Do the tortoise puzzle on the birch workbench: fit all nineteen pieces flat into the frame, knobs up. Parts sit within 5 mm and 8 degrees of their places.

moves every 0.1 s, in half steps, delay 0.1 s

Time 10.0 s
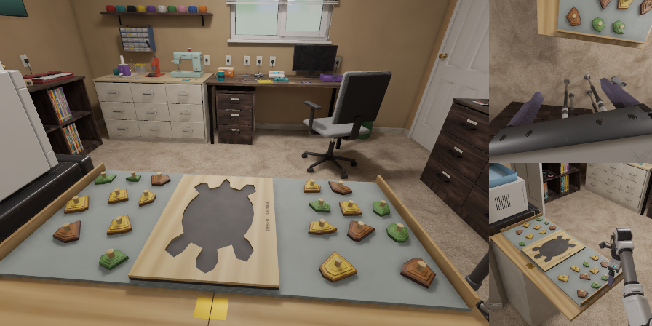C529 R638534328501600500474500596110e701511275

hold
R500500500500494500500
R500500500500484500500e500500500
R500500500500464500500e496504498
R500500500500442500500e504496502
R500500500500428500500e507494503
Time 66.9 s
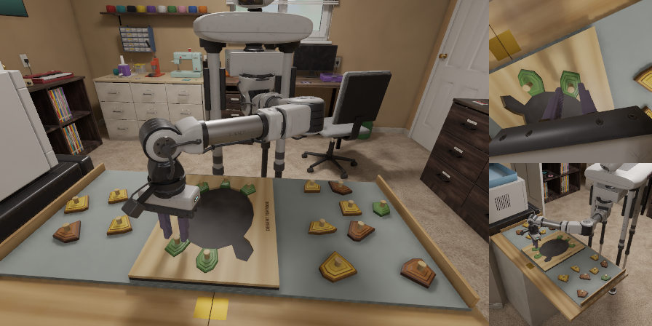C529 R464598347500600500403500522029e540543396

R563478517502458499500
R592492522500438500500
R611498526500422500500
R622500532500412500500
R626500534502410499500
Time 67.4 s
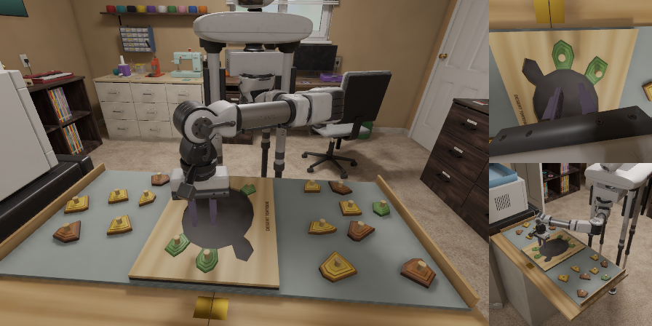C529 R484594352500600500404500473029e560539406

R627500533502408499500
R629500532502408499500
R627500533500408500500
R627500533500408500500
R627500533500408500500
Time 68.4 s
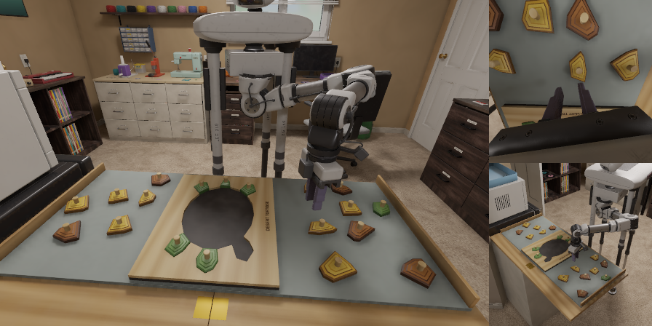C529 R550594369500600500533500406029e594532450

R627500533502408499500
R628500535502410499500
R625500532500412500500
R619502531499414498500
R602510526499428498500
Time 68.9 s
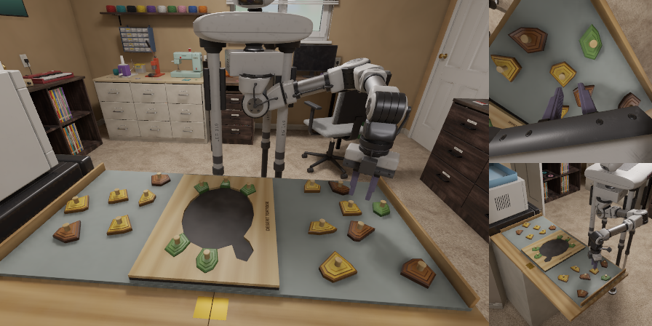C529 R582594377499600501591501459029e597529467

R579516521499444498500
R551518513500464500500
R526512507502480499500
R508506502
R503502501
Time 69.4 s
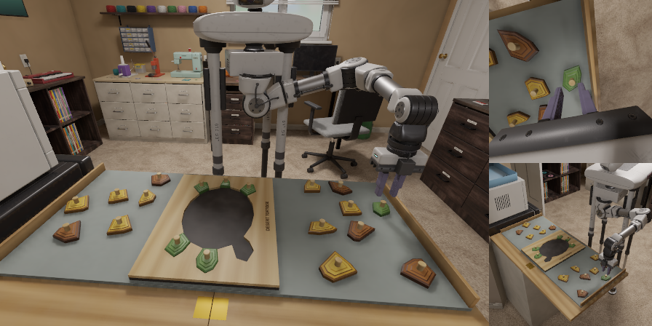C529 R597598381500600501600500495029e598530470

hold
hold
R502510499
R502520499498500501500
R502530499
R501532502
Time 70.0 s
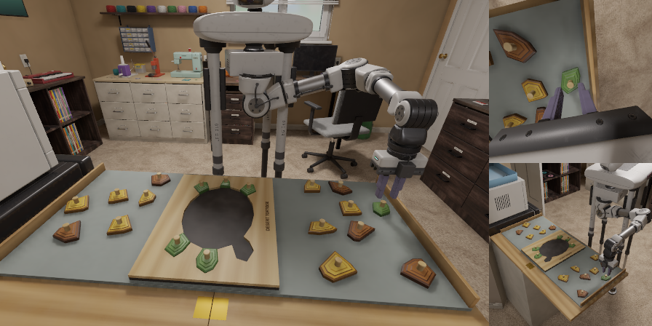C529 R598600381500600501600500495029e599532471

R501530502
R500522500
R499512498
hold
hold
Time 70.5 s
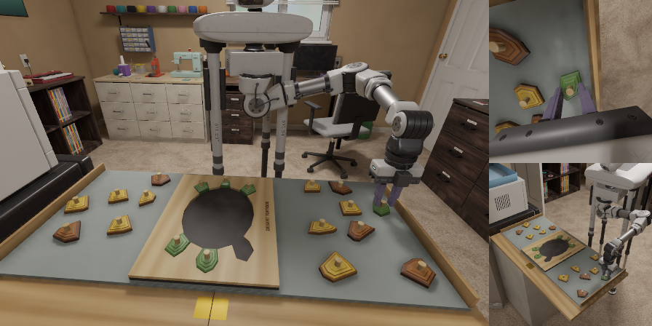C529 R598606381500600501600500495029e599534470

R501500502500500500471
hold
R500500500
hold
hold
hold
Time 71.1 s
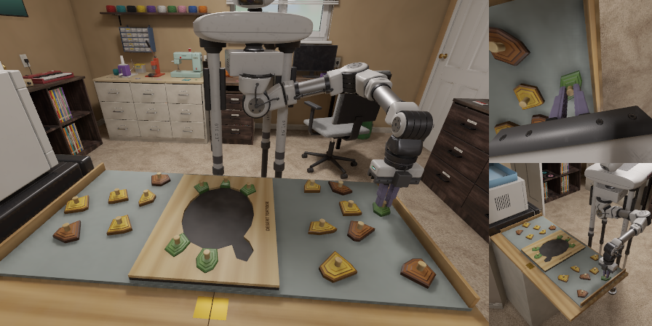C529 R598606381500600501600500495013e599534470

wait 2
R500488500
R498476501
R494454499500498500500
R484442494500496500500
R462446484500492500500e495490484
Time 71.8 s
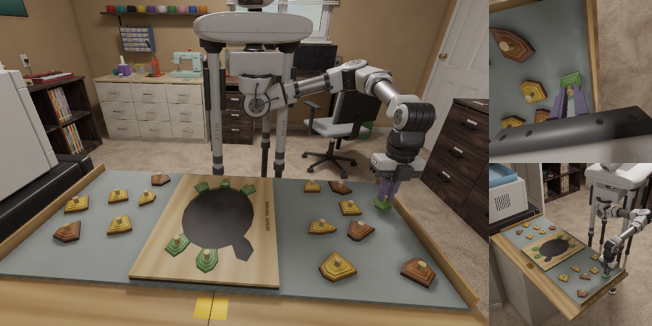C529 R596598381500600501600500496013e598530470

R437462476500488500500e496500472
R410482467500482500500e492496458
R391492458500478500500e485488443
R377498452500476500500e487508430
R374502450500476500500e484516423
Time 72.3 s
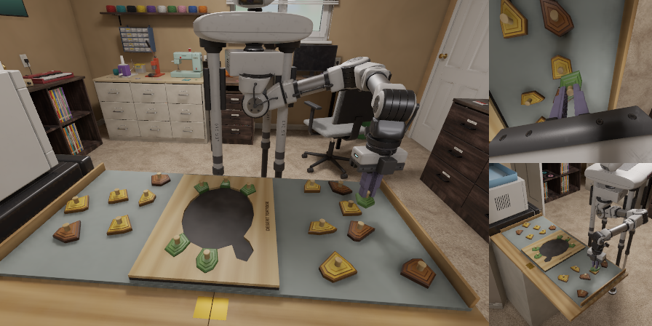C529 R573592372500600501599499512013e596529459

R372502451500474500500
R372500451498474501500
R372498451498474501500
R374500450500474500500
R372500451500474500500
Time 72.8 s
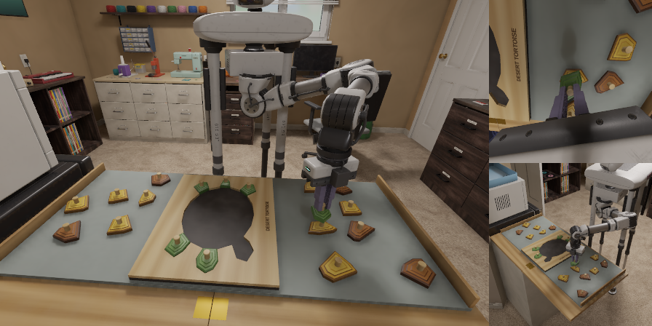C529 R541593359501600501594499535013e586528437

R372500451498474501500e445522409
R375498452498474501500e439528411
R377502455499474503500e430518416
R389500459500478500500e427504430
R408500466500482500500e434502445
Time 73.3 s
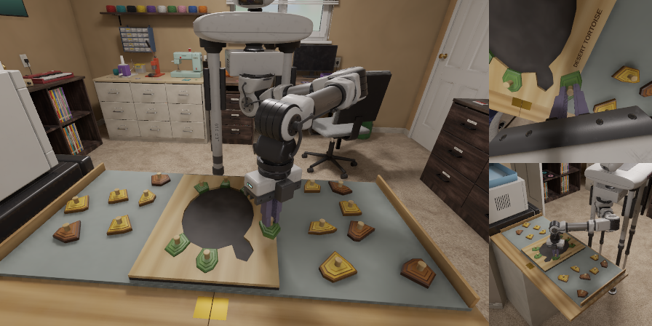C529 R509593347501600501584499555013e569531415

R437506476498488501500
R462514484498492501500
R483526492
R495536496
R500534500
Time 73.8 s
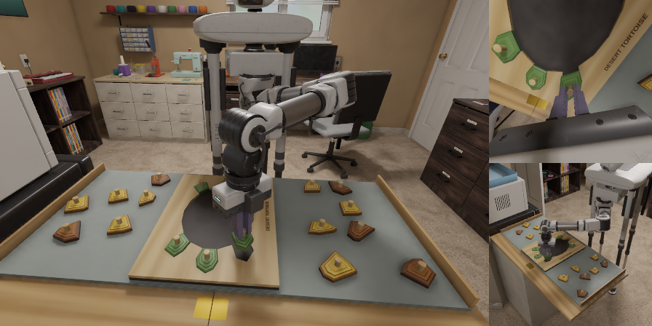C529 R500598344501600501580499560013e562534409

R501524502
hold
hold
R500500500
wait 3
R502502499
R502504499502500499500
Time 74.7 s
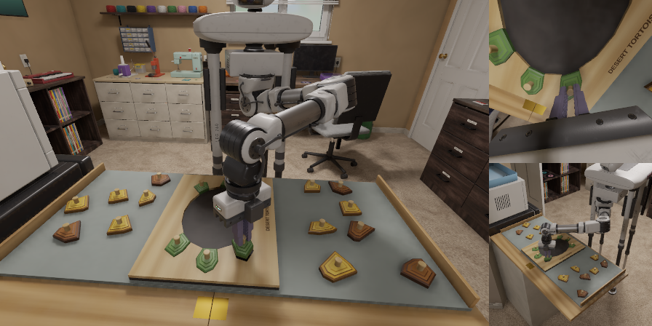C529 R500601344500600500580499560013e562535409

R502506499
R500508500
R500508500
R500508500
R500508500
